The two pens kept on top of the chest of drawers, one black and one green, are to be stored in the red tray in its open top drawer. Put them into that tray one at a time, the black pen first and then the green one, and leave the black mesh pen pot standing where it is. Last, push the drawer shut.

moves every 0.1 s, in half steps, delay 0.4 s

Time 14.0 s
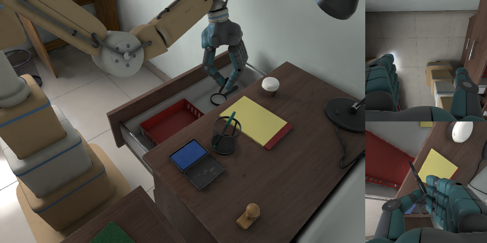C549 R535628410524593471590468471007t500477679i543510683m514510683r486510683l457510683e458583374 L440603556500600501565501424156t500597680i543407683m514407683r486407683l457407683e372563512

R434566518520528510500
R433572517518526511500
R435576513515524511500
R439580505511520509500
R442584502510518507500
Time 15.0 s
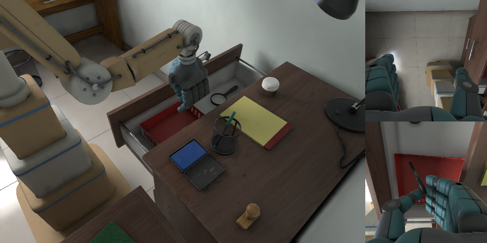C549 R503666420502600498568497426007t500477679i543510683m514510683r486510683l457510683e438597367 L440603556500600501565501424156t500597680i543407683m514407683r486407683l457407683e372562512

R496540491
R496536491
R494536492
R494534492
R494534492
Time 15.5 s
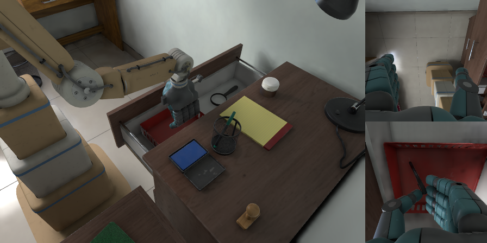C549 R497687418500600500565500424007t500477679i543510683m514510683r486510683l457510683e433599368 L440603556500600501565501424156t500597680i543407683m514407683r486407683l457407683e372562512

R495536489
R495536489
R494532492m500495497
R496526495
R498520497
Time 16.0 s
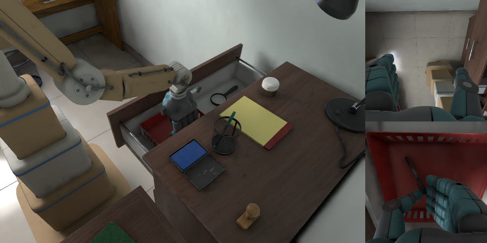C549 R496698416500600500565500424007t500477679i543510683m514510683r486510683l457510683e434599370 L440603556500600501565501424156t500597680i543407683m514407683r486407683l457407683e372562512

R498514497t500502500m500496499
R497506500t500501500i500499500m500499500r500499500l500499500
Rt500499500i500501500m500501500r500501500l500501500
R496496498t500499500i500502500m500502500r500502500l500502500
Rt500498500i500503500m500503500r500503500l500503500
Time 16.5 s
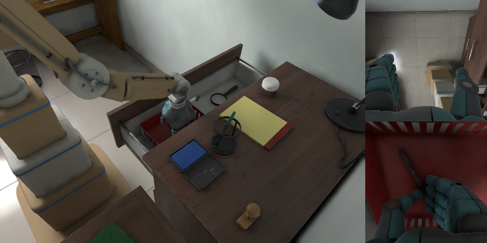C549 R495707414500600500565500424007t500477679i543510683m514510683r486510683l457510683e437597373 L440603556500600501565501424156t500597680i543407683m514407683r486407683l457407683e372562512

Rt500497500i500503500m500503500r500503500l500503500
Rt500494500i500507500m500507500r500507500l500507500
Rt500492500i500510500m500511500r500510500l500512500
Rt500492501i500509500m500509500r500509500l500513500
Rt500492501l500511500
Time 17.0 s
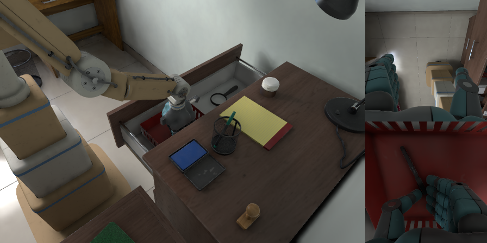C549 R495708415501600500565500424010t500476680i543512683m514512683r486512683l457512683e437597374 L440603556500600501565501424156t500597680i543407683m514407683r486407683l457407683e372562512

Rt500498501l500506500
Rt500503500l500501500
hold
Rt500504500
Rt500504500l500499500
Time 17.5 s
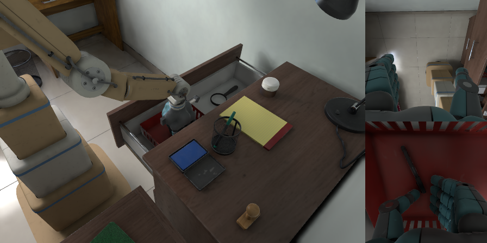C549 R495708414501600500565500424028t500469680i543523683m514523683r486523683l457523683e437597374 L440603556500600501565501424156t500597680i543407683m514407683r486407683l457407683e372562512

R499492498t500499500i500501500m500501500r500501500l500501500
R499472498496500498500t500497500i500503500m500503500r500503500l500503500
R500446497495500496500t500494500i500506500m500506500r500506500l500506500
R499416498491500491500t500494500i500508500m500508500r500508500l500508500
R498398494486500488500
R499388496483500487500
R500388497483500487500
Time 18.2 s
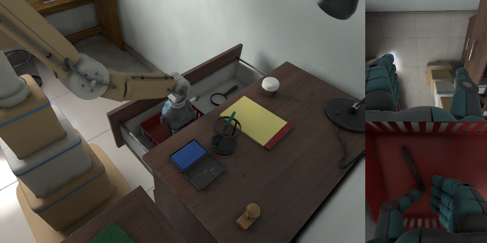C549 R496705414501600499565498424029t500470680i543525683m514525683r486525683l457525683e436598373 L440603556499600501565501424156t500597680i543407683m514407683r486407683l457407683e372562512

R502386499485500489500
R500388497485498489500
R497400500482488493500
R495412504480476497500
R496424505479468498500
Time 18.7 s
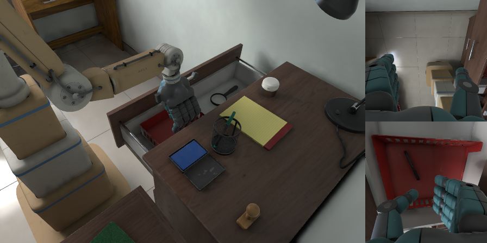C549 R496678413513598487564482425041t500465680i543532683m514532683r486532683l457532683e426602367 L440603556499600501565501424156t500597680i543407683m514407683r486407683l457407683e372562512

R494434505477468499500
R494440505476468501500
R495444506477468502500
R495448504477468502500
R497452500477468502500
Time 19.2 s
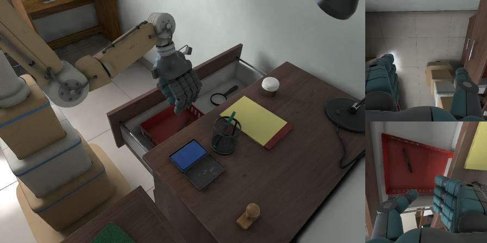C549 R496654413522594475575467442042t500465680i543532683m514532683r486532683l457532683e422603372 L440603556499600501565501424156t500597680i543407683m514407683r486407683l457407683e373562512

R500454500475470503500
R503454498475472503500
R508456494475472503500
R512460489474472504500t500502500i500498500m500498500r500498500l500498500
R517464485472472506500t500501500i500499500m500499500r500499500l500499500
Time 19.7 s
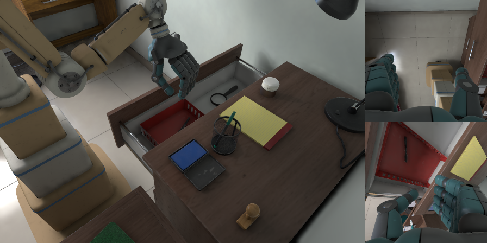C549 R496641414530588463588459475042t500465680i543532683m514532683r486532683l457532683e419602380 L440603556500600501565501424156t500597680i543407683m514407683r486407683l457407683e372562512

R519468481472472506500t500504500i500499500m500499500r500499500l500499500
R523472478473474507500t500499500
R527478476473474507500t500502500i500499500m500499500r500499500l500499500
R531484475473474507500i500498500m500498500r500498500l500498500
R532488472471476508500t500501500i500499500m500499500r500499500l500499500
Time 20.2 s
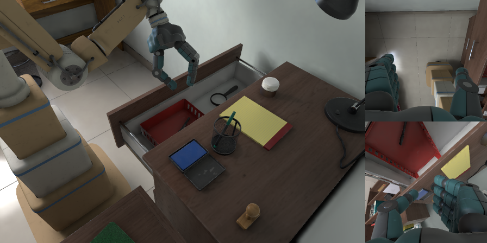C549 R500630412538579452592462509040t500466680i543531683m514531683r486531683l457531683e418601386 L440603556500600501565501424156t500597680i543407683m514407683r486407683l457407683e372562512

R533490471471476508500t500504500i500499500m500499500r500499500l500499500
R535492470471478508500t500500501
R536494468470478510500t500503500i500499500m500499500r500499500l500499500
R540496466470478510500t500501500i500500501m500500501r500500501l500500501
R543496464471480511500t500499500i500499500m500499500r500499500l500499500
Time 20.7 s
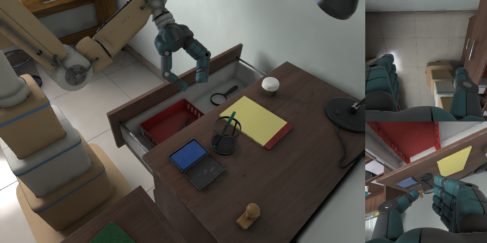C549 R508626405544569443589476539037t500467680i543530683m514530683r486530683l457530683e422600385 L440603556500600501565501424156t500597680i543407683m514407683r486407683l457407683e372562512

R549496459471480511500t500502500i500498500m500498500r500498500l500498500
R555498457477484509500t500505500i500495500m500495500r500495500l500495500
R560500454483490507500i500495500m500495500r500495500l500495500
R560500454492494503500i500495500m500495500r500495500l500495500
R560500456i500499500m500499500r500499500l500499500
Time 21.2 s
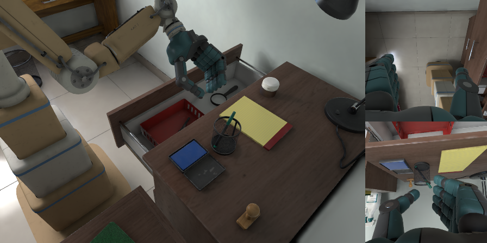C549 R520625396550557435580498560035t500469680i543529684m514529684r486529684l457529684e427600381 L440603556500600501565501424156t500597680i543407683m514407683r486407683l457407683e372562512

R549500462i500498500m500498500r500498500l500498500
R536500471t500502500i500499500m500499500r500499500l500499500
R517500485t500499500i500499500m500499500r500499500l500499500
R503496498t500501500
hold
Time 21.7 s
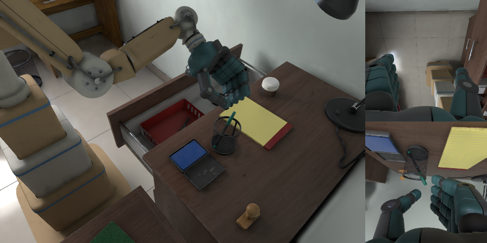C549 R536626384552552432575509565025t500473680i543524683m514524683r486524683l457524683e439596373 L440603556500600501565501424156t500597680i543407683m514407683r486407683l457407683e372562512

hold
R493508498497498500500
R489518495496496501500
R488520494498496501500
R488514494
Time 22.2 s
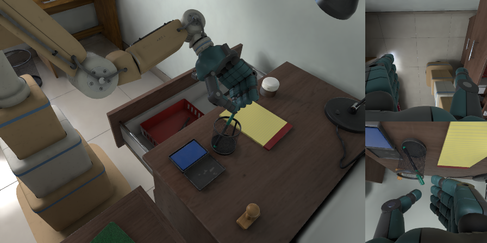C549 R540627381552552433575508565023t500474680i543523683m514523683r486523683l457523683e443594370 L440603556500600501565501424156t500597680i543407683m514407683r486407683l457407683e372562512

R490510493
R492508496
hold
R496498498
hold
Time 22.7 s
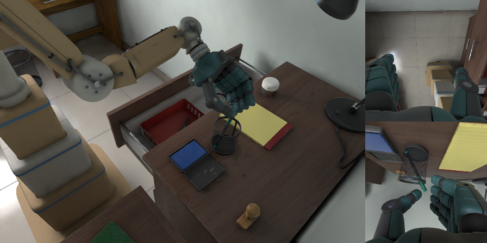C549 R538632380554552433574510567023t500474680i543523683m514523683r486523683l457523683e440596369 L440603556500600501565501424156t500597680i543407683m514407683r486407683l457407683e372562512

Rt500504500i500495500m500495500r500495500l500495500
hold
Rt500504500i500495500m500495500r500495500l500495500
Rt500504500i500495500m500495500r500495500l500495500
Rt500504500i500495500m500495500r500495500l500495500
Rt500504500i500495500m500495500r500495500l500495500
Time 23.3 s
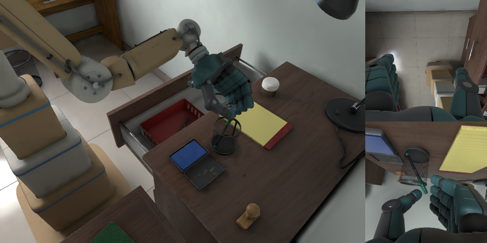C549 R538633380554552433574510567019t500476680i543521683m514521683r486521683l457521683e439596369 L440603556500600501565501424156t500597680i543407683m514407683r486407683l457407683e372562512

Rt500504500i500495500m500495500r500495500l500495500
Rt500501500i500495500m500495500r500495500l500495500
Rt500499500i500495500m500501500r500495500l500495500
Rt500502500i500500499m500500499r500500499l500500499
Rt500505498i500499499m500500499r500499499l500499499
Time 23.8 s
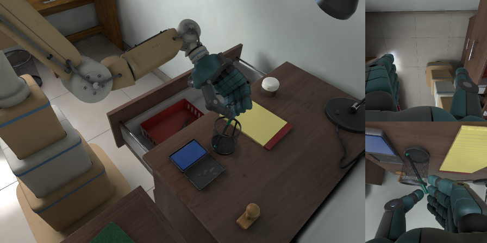C549 R538633380554552433574510567007t500481680i543514684m514514684r486514683l457514684e439596369 L440603556500600501565501424156t500597680i543407683m514407683r486407683l457407683e372562512

Rt500508497i500498499m500499499r500498499l500498499
Rt500508497m500498499
hold
hold
R500484503m500497499
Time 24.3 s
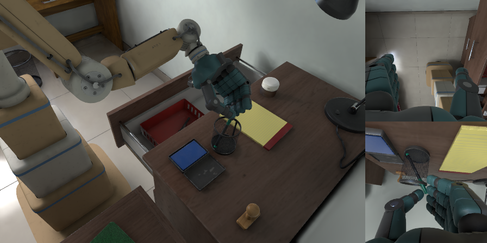C549 R538633380554552433574510567005t500481680i543512683m514512683r486512683l457512683e439596369 L440603556500600501565501424156t500597680i543407683m514407683r486407683l457407683e372562512

R502468506t500506498
R506450508
R507438510
R508432511
R507432512
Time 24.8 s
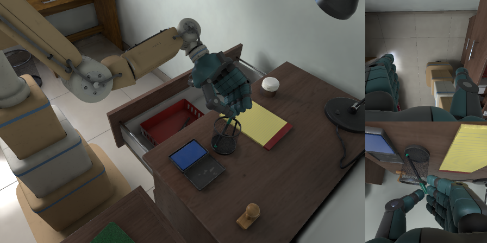C549 R538631380554552433574510567004t500482680i543512684m514512684r486512684l457512684e439596369 L440603556500600501565501424156t500597680i543407683m514407683r486407683l457407683e372562512

R507434510
R508434511
R506442508
R505452506
R500472503
